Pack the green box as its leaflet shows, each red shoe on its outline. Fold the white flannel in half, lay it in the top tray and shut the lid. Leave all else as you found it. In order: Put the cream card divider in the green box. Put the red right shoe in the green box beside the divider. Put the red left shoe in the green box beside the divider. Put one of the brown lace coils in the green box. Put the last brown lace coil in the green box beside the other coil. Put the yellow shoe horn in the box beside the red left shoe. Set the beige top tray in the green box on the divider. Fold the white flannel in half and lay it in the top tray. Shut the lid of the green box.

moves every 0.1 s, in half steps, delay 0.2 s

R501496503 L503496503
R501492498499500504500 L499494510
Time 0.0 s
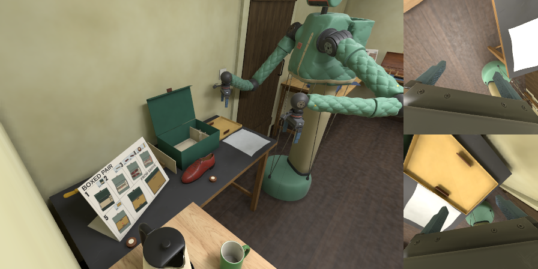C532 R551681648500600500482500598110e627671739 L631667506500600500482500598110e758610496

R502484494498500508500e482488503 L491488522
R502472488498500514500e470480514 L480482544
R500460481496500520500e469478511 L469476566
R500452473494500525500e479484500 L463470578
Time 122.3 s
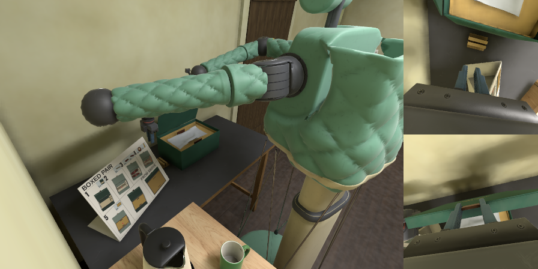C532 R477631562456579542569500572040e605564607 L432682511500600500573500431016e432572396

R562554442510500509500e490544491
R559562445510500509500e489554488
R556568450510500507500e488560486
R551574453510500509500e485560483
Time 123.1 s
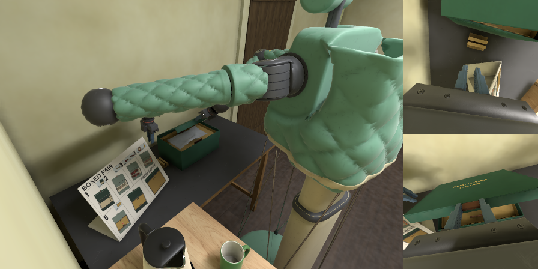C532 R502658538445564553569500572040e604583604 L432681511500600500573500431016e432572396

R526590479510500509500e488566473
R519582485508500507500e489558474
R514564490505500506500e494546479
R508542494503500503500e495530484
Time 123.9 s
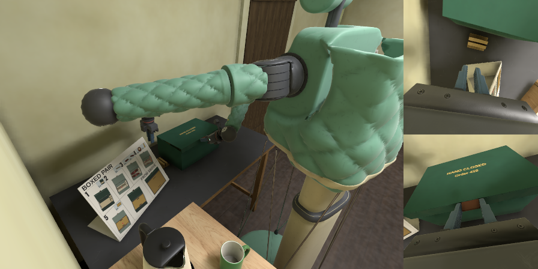C532 R510688531439553559569500572040e601605596 L432681512500600500573500431016e432572397

R505506497
R505504497500500500500
R505502497
R505502497
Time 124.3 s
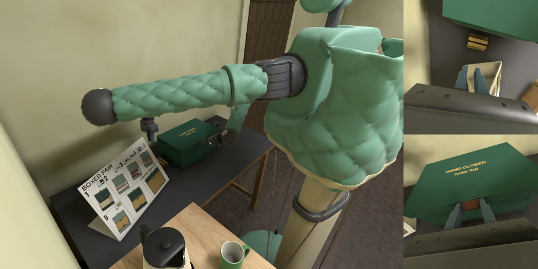C532 R510692531438551559569500572040e602608595 L432681512500600500573500431016e432572397

R505502497
R505502497500500500500
hold
hold
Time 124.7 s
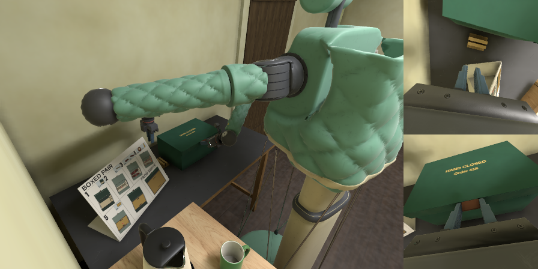C532 R510693531438551560569500572040e602609594 L432681512500600500573500431016e432572396

R503496499500500500500
hold
hold
hold
R503496499500500500516
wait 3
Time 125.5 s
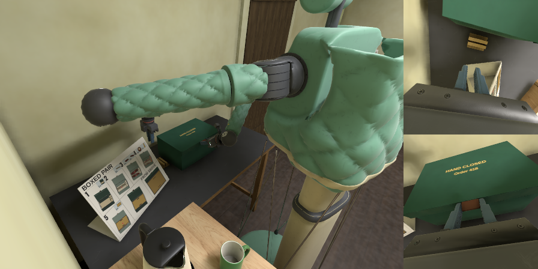C532 R510693531438550560569500572040e602609594 L432681512500600500573500431016e432572397

hold
R513492492
R525482481
R534460471e497492501
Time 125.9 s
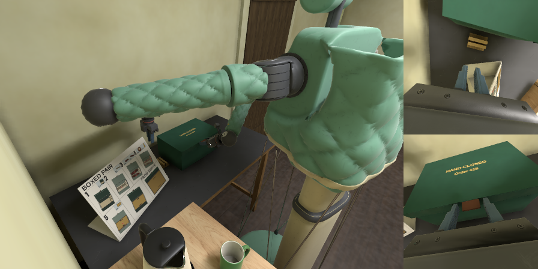C532 R510693530438550560569500572056e602609594 L432681511500600500573500431016e432572397

R539440464e492480504
R542422461e492476506
R542416461e493476508
R535428469500500500500e492476506
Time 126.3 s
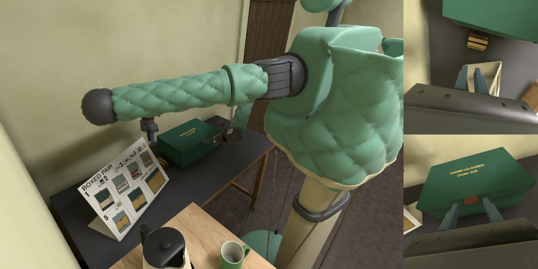C532 R517684524438551560569500572056e602607595 L432681512500600500573500431016e432572397

R526450479
R514470488
hold
hold
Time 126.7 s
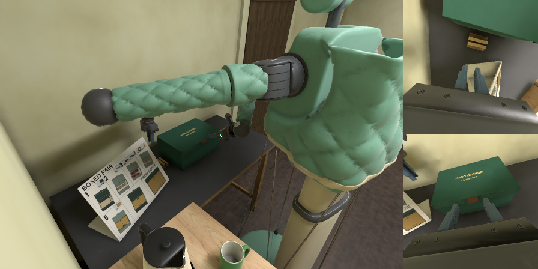C532 R523670518438551559569500573056e601603596 L432681511500600500573500431016e432572397

hold
hold
hold
hold
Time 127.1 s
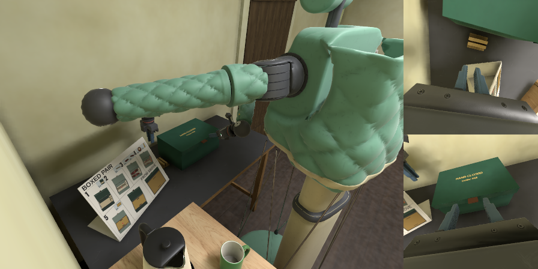C532 R523670518438551559569500572056e600603596 L432681512500600500573500431016e432572397

hold
hold
hold
hold
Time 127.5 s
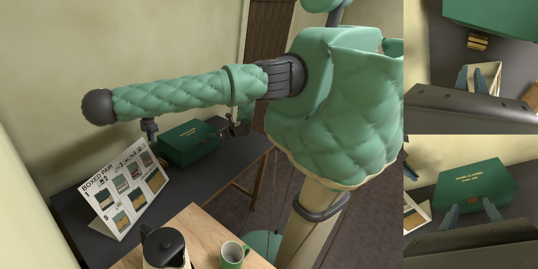C532 R523670518438551559569500572056e600603596 L432681512500600500573500431016e432572397

done
